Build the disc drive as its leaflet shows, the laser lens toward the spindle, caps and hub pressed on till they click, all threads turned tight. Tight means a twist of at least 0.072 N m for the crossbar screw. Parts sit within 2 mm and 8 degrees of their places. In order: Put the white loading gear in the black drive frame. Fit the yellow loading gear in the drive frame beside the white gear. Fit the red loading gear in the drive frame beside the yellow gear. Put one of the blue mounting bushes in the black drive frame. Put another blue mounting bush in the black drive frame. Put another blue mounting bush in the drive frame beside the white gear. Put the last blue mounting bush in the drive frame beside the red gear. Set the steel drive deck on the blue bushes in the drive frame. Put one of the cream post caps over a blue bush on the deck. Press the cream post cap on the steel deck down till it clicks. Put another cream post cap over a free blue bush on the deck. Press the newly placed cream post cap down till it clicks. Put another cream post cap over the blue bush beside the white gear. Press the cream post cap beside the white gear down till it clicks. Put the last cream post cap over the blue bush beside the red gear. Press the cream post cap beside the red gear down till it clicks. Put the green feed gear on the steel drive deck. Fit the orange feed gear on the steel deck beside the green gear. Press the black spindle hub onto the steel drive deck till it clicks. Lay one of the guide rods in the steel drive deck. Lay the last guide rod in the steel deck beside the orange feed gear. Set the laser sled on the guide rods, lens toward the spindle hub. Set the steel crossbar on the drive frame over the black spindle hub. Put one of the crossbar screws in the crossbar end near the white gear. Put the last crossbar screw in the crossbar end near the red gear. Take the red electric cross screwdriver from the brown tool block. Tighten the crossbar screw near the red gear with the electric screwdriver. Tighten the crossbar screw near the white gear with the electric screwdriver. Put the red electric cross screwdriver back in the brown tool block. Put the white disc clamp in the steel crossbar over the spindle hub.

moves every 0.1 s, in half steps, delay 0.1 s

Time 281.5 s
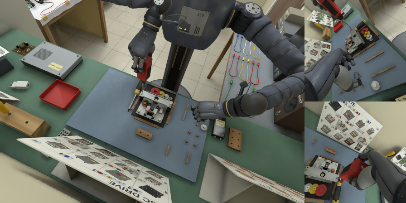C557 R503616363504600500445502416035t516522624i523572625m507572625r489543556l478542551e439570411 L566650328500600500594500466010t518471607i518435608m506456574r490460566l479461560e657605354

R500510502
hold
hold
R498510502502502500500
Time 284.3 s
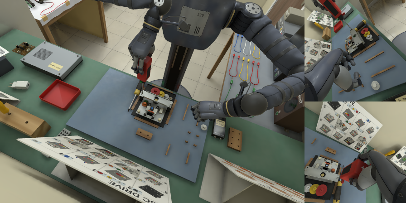C557 R503617363504600500444502417035t512522624i524571625m507572625r489543556l478542551e439571411 L566650328500600500594500466010t518471607i518435608m506456574r490460566l479461560e657605354

hold
R500498500502500500500t511547479i497476492
hold
Rt513548478
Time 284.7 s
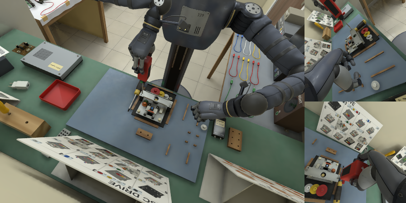C557 R503617363505600500445503417035t510521624i524569625m508572625r489544556l477542551e439571412 L566650328500600500594500466010t518471607i518435608m506456574r490460566l479461560e657605354

hold
Rt513549477
hold
hold
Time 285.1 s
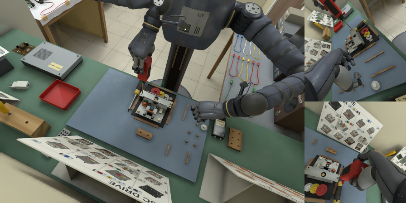C557 R503617362505600500445503417035t511521624i525570625m508572625r489543556l477542551e439571411 L566650328500600500594500466010t518471607i518435608m506456574r490460566l479461560e657605354

Rt513549477
hold
R500498498t513542483i497479493m498478492
Rt513535488i497483495m498481494
R500496500t513527492i497487496m498486495
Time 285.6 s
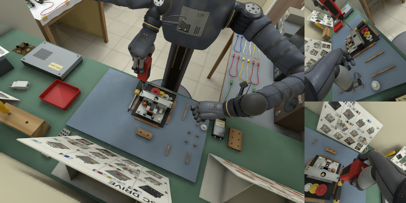C557 R503617362504600500444503417036t512521624i525570625m507572625r489543556l477542551e439571411 L566650328500600500594500466010t518471607i518435608m506456574r490460566l479461560e657605354

R500494500t513522494i497490497m498488496
R500492502498496500500t512520496i498491498m498489497
R500492502498484500500t511517496i499492498m498491497
R500492500500476500500t509516497i499493498m499492498
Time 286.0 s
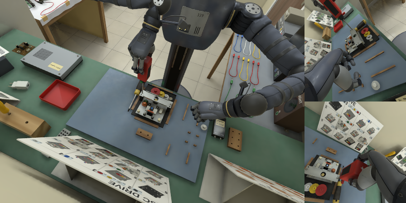C557 R503617362504600500446502416037t514520624i524571625m507572626r489543556l477542551e439571412 L566650328500600500594500466010t518471607i518435608m506456574r490460566l479461560e657605354

R500494500500474500500t507515497m499493498
R500494498500474500500t504514497
R500494498500474500500t502513498m500495499
R502496498500472500500t500512498
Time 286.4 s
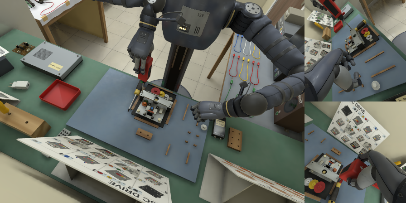C557 R503616362504600501464502407037t520519624i523572625m505571625r489543556l477542551e435574416 L566650328500600500594500466010t518471607i518435608m506456574r490460566l479461560e657605354

R498498500500472498500t499512498i499492499
R498496500500478498500
R500494502t499512498
Rt499512498
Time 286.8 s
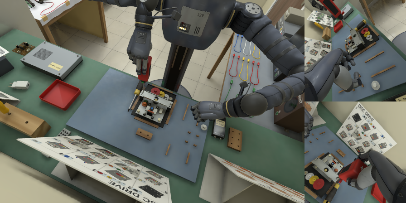C557 R503616362504600502483502401038t519519624i523572626m506571626r489543556l477542551e432577421 L566650328500600500594500466010t518471607i518435608m506456574r490460566l479461560e657605354

R502496500i500493498
Rt499512498
hold
hold
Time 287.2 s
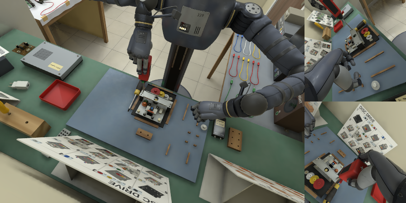C557 R503615362504600502484502401038t518519625i523572625m506571626r489543556l477542551e432576421 L566650328500600500594500466010t518471607i518435608m506456574r490460566l479461560e657605354

R500494502t499517497i499491499m500494498
R502488502t499518496i499491498
R508478498m500493497
R521470492e517476481
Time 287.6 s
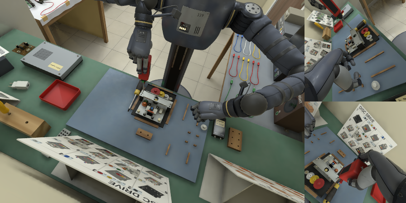C557 R503614362504600502484503401037t516519624i523572626m506571626r489543556l477542551e432576421 L566650328500600500594500466010t518471607i518435608m506456574r490460566l479461560e657605354

R550474482498500502500e534466453
R574482474e554466429
R587490465e568470420
R592496462e575472423
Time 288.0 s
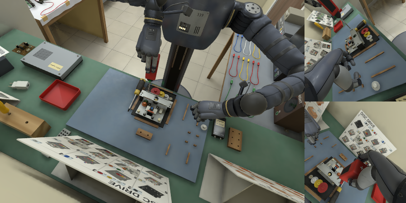C557 R513610358503600501484502401037t515519624i523571625m506571625r489543556l477542551e440570411 L566650328500600500594500466010t518471607i518435608m506456574r490460566l479461560e657604354

R591502466498500502500
R582506472
R559512480
R534518487
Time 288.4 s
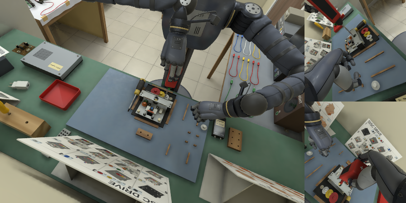C557 R532610350502600501484501401037t515519624i523571625m506571625r489543556l477542551e456565395 L566650328500600500594500466010t518471607i518435608m506456574r490460566l479461560e657605354

R513514495
hold
hold
hold
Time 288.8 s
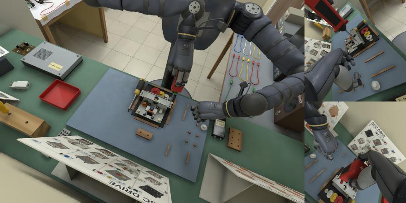C557 R537613348502600501484501401037t515519624i523571625m506571625r489543556l477542551e461566391 L566650328500600500594500466010t518471607i518435608m506456574r490460566l479461560e657605354

R500496500
hold
R498498502498500498500
R498500500497500494500
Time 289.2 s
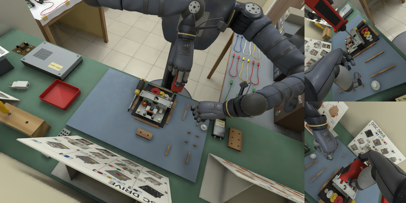C557 R537613348502600501484501401037t515519624i523571625m506571625r489543556l477542551e460566391 L566650328500600500594500466010t518471607i518435608m506456574r490460566l479461560e657605354

R500502500497500494500
R502504502
R502506502
R500506500
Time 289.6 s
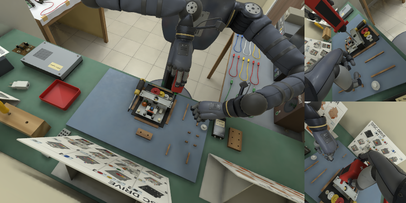C557 R537614348505600499484500401037t515519624i523571625m506571625r489543556l477542551e459567392 L566650328500600500594500466010t518471607i518435608m506456574r490460566l479461560e657605354

R500504500
hold
hold
hold
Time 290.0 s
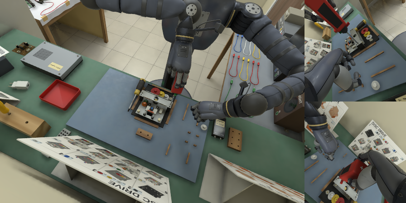C557 R537615348505600499484500401037t515519624i523571625m506571625r489543556l477542551e459568391 L566650328500600500594500466010t518471607i518435608m506456574r490460566l479461560e657605354

hold
Rt501523495i499489498m500490497l501500501
R500502502t503537487i499481495m499483494r500499501
R500506502t505549478i498474491m499477490
R500510500m499476490
R500510500t505549478i497473491m499475490r500501499
hold
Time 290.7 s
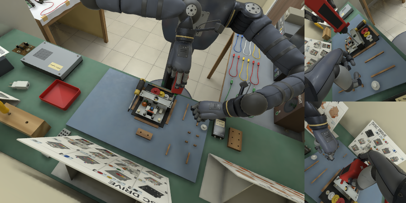C557 R537616348505600498484499401035t515521624i524571625m506571625r489542557l478541551e459569391 L566650328500600500594500466010t518471607i518435608m506456574r490460566l479461560e657604354

Rt506548478l500500499
hold
hold
R498510498502502500500
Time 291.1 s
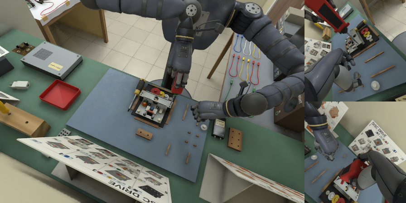C557 R537616348505600498484499401035t513521624i525570625m505571625r489543556l478542551e459569391 L566650328500600500594500466010t518471607i518435608m506456574r490460566l479461560e657605354

hold
R498508500
hold
R498510500t508548477m500475489
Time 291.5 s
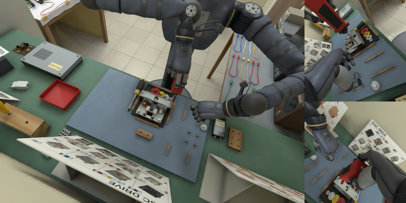C557 R537616348505600499483500401035t513521624i525570625m505571625r489543556l478541551e459569391 L566650328500600500594500466010t518471607i518435608m506456574r490460566l479461560e657605354

hold
hold
hold
R500510502500502500500
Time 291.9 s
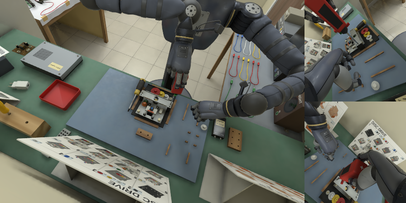C557 R537616348505600499483500401035t514521624i525570625m507571625r489543556l478541551e459569391 L566650328500600500594500466010t518471607i518435608m506456574r490460566l479461560e657605354

hold
Rt509548478i495473490
hold
hold
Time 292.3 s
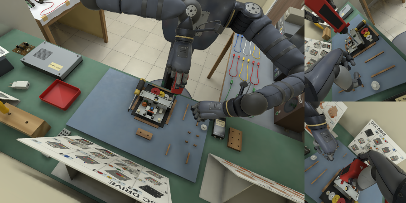C557 R537616348505600498482499402035t515521624i525571625m507571625r489543556l478541551e459569391 L566650328500600500594500466010t518471607i518435608m506456574r490460566l479461560e657605354

hold
hold
R498510500t504549477m499477490
hold
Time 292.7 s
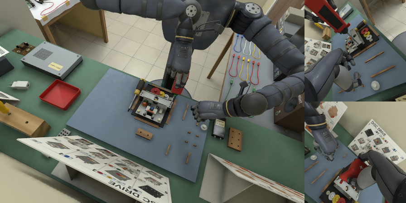C557 R537616348505600498482499402035t519520624i523571625m506570625r489543556l478541551e459569391 L566650328500600500594500466010t518471607i518435608m506456574r490460566l479461560e657605354

hold
R502510500502502502500t503549478
hold
R500510500
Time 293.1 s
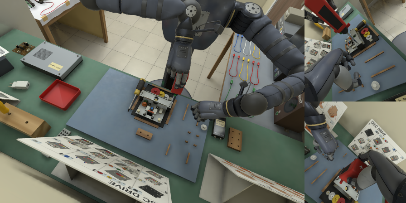C557 R537616348505600499482500402035t519520624i523571625m507570625r489543556l478541551e459569391 L566650328500600500594500466010t518471607i518435608m506456574r490460566l479461560e657605354

R496510503500500500500
R496510503t502549478
R498510500
hold
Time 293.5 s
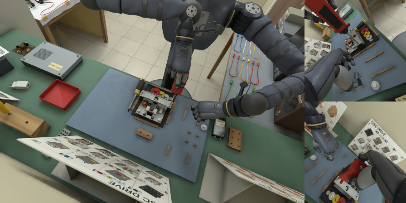C557 R537616348505600498482499402035t518520624i523571625m507570625r489543556l478541551e459569391 L566650328500600500594500466010t518471607i518435608m506456574r490460566l479461560e657605354

hold
R498510500502502500500
hold
R498510500
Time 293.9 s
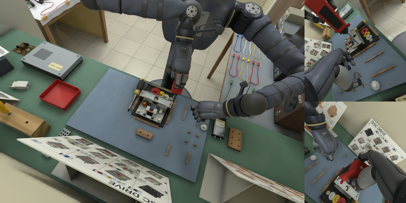C557 R537616348505600498481500402035t516520624i523571625m507570625r489543556l478541551e459569391 L566650328500600500594500466010t518471607i518435608m506456574r490460566l479461560e657605354

hold
R500510500
hold
hold
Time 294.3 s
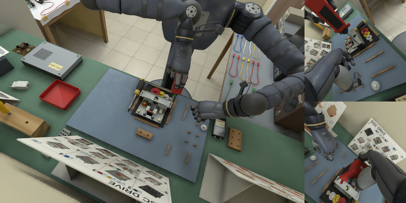C557 R537616348506600499481500402035t516520624i523571625m507570625r489543556l478541551e459569391 L566650328500600500594500466010t518471607i518435608m506456574r490460566l479461560e657605354

R500510502500502502500
hold
R500510500
hold
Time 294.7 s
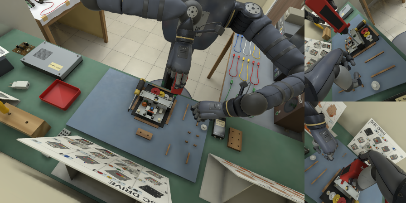C557 R537617348505600498480499402035t513521624i523570625m507571625r489543556l478541551e460569390 L566650328500600500594500466010t518471607i518435608m506456574r490460566l479461560e657605354

R498510500
Rt511548478i497475491
hold
hold
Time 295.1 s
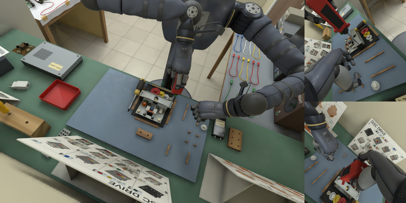C557 R537617348505600498481499402035t509521624i524569625m508572625r489544556l478541551e460569390 L566650328500600500594500466010t518471607i518435608m506456574r490460566l479461560e657605354

R500498500500500500500t514549478m497474489
hold
Rt517549478
hold
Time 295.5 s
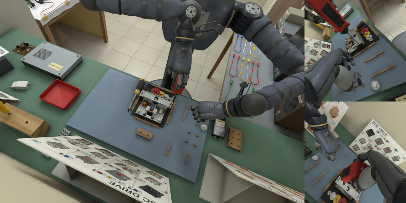C557 R538617348507600499483500401035t507520624i524568625m508572625r489544556l478541551e459570391 L566650328500600500594500466010t518471607i518435608m506456574r490460566l479461560e657605355

Rt518550477
Rt519549478i497478492
R496498501498498502500t519542484i497482494m497478492
R498496500498490502500t520535489i497485496m497482494
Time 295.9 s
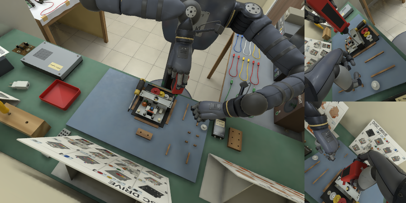C557 R538617348506600499484500401035t508520624i525568625m508572625r489544556l478541550e459570391 L566650328500600500594500466010t518471607i518435608m506456574r490460566l479461560e657605354

R499494496500486502500t518527493i497489497m497486495
R497494496500484500500t515522495i497491497m498488496
R499492496500480500500t513520496i498492498m498490497
R501492496500476500500t511518496i499492498m499491497
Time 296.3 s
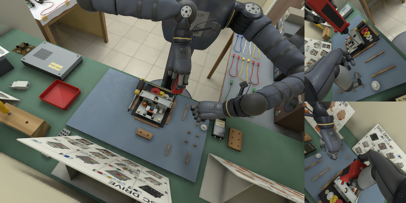C557 R537616348506600500498500400037t513519624i523569625m506571626r489544556l478541550e456571392 L566650328500600500594500466010t518471607i518435608m506456574r490460566l479461560e657605354

R500492500498474498500t509517497i499493498m499493498
R500492500498474498500t506516497m500494498
R502492500500474500500
R504494499500474500500t502514497m500495498
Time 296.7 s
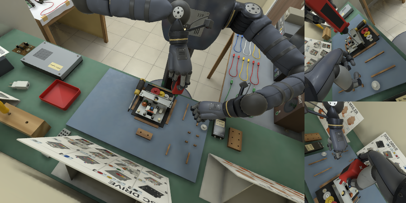C557 R537616347506600500519499402037t519519625i523571625m505570626r489544556l478541550e452574395 L566650328500600500594500466010t518471607i518435608m506456574r490460566l479461560e657605354

R504496499500472500500t500513498e487508509
R502498500500472500500t499513498i500492499m500496499
R500496500500482500500t498513498
R500494502
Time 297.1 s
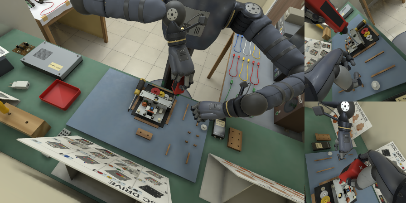C557 R538615347505600502538499408038t519518625i523571626m505570625r489544556l478541550e450576396 L566650328500600500594500466010t518471607i518435608m506456574r490460566l479461560e657605354

Rt499513498
Rt499513498
hold
hold
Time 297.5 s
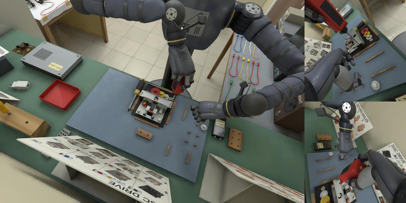C557 R538615347505600502539500408038t517518625i523571626m506570626r489544556l478541550e450577396 L566650328500600500594500466010t518471607i518435608m506456574r490460566l479461560e657605354

R498494500t500516497m500495498
R498488500t500519497i499491498m500493498
R492476500t500519496
R479468498t500519496
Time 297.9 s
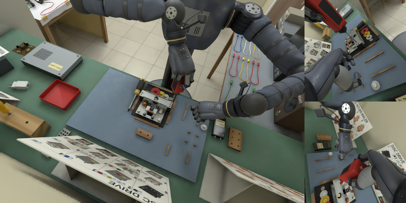C557 R537613347505600502539500408037t516519625i523571626m506571626r489544556l478541550e449576396 L566650328500600500594500466010t518471607i518435608m506456574r490460566l479461560e657605354

R449470489500504500500t500518496
R422480484500510500500
R405490482500514500500e453508552
R399494481500516500500e452512556
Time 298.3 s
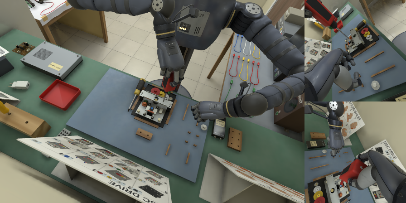C557 R525608345505600501534499406037t516519625i523571626m506571626r489544556l478541550e444576402 L566650328500600500594500466010t518471607i518435608m506456574r490460566l479461560e657605354

R398496479500516500500e458512555
R399498481500516500500
R398498479500516500500
R399498483498516500500
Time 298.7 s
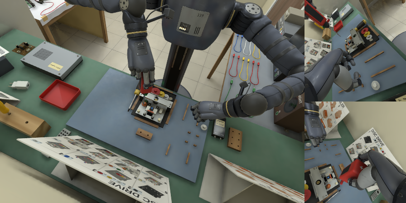C557 R502608340506600501523499403037t515519625i523571626m506571626r489544556l478541550e435579414 L566650328500600500594500466010t518471607i518435608m506456574r490460566l479461560e657605354

R401498482498516502500
R400496478500516502500
R398496479500516500500e486506531
R400498478500516500500e486500533
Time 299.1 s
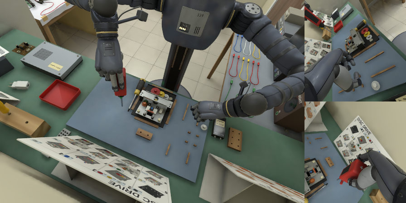C557 R480608336506600500511499401037t515519625i523571626m506571626r489544556l478541550e430582423 L566650328500600500594500466010t518471607i518435608m506456574r490460566l479461560e657605354

R399498481498516500500
R399496483498516500500
R399498481500516500500
R398498479500516500500
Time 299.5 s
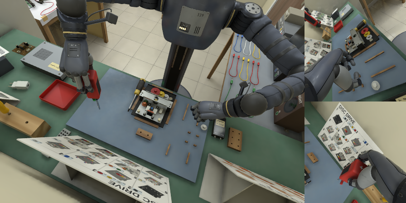C557 R457608332506600498499499400037t515519625i523571626m506571626r489544556l478541550e428584429 L566650328500600500594500466010t518471607i518435608m506456574r490460566l479461560e657604355

R402498480498516502500t500518496m500492497
R402496480498516502500
R398496479500516500500
R398496479500516500500e507494484
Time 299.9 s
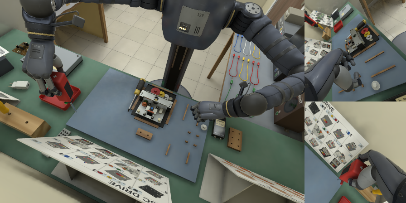C557 R435608327506600498486498401037t515519625i523571626m506571626r489544556l478541550e427585429 L566650328500600500594500466010t518471607i518435608m506456574r490460566l479461560e657604354

R401498480498516500500e507490484
R402496480498516502500
R403498482498518502500
R403498482498516500500
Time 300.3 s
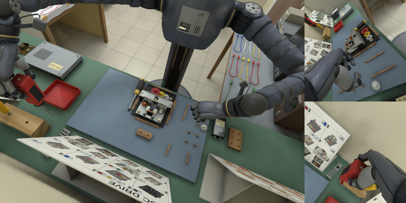C557 R412608323506600497474498403037t514519625i523571626m506571626r489544556l478541550e429583424 L566650328500600500594500466010t518471607i518435608m506456574r490460566l479461560e657604355

R411500480500512500500
R425504480500508502500
R444510484
R464520493
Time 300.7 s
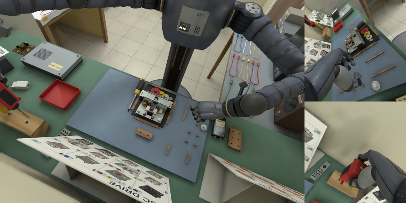C557 R394610319506600496467498406037t514519625i523571626m506571626r489544556l478541550e436582412 L566650328500600500594500466010t518471607i518435608m506456574r490460566l479461560e657604355

R481520497
R492508500
hold
R502496500
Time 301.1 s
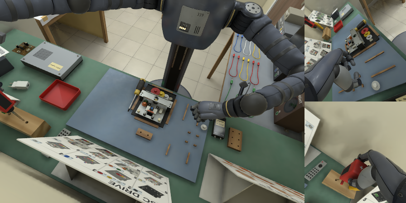C557 R390613319505600496467498406037t514519625i523571626m506571626r489544556l478541550e440582406 L566650328500600500594500466010t518471607i518435608m506456574r490460566l479461560e657604355

hold
hold
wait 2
R502494502
hold
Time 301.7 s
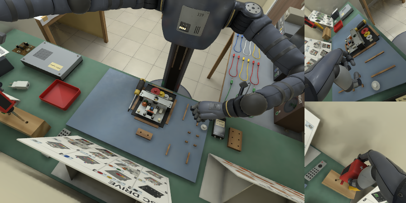C557 R390613318505600496467498406037t514519625i523571626m506571626r489544556l478541550e440582406 L566650328500600500594500466010t518471607i518435608m506456574r490460566l479461560e657604354

hold
hold
R502504500500500498500
R504510501
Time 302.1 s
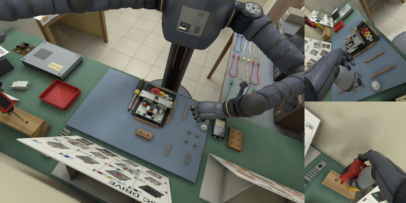C557 R390613318505600496467498406037t514519625i523571626m506571626r489544556l478541550e440582406 L566650328500600500594500466010t518471607i518435608m506456574r490460566l479461560e657604354

R504512501
R502512502
R502522502
R500536502
